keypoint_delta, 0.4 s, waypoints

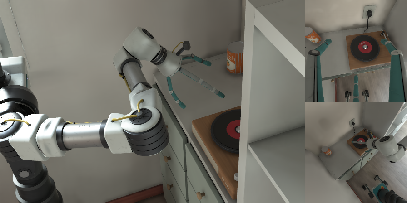R 80 1090 1287, 65 75 10, -24 33 -91, 175, tips 0 -96 200, 83 48 200, -84 48 200. Base. Camera 2132, -5 66 75, 100 8 0

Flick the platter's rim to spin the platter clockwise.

done
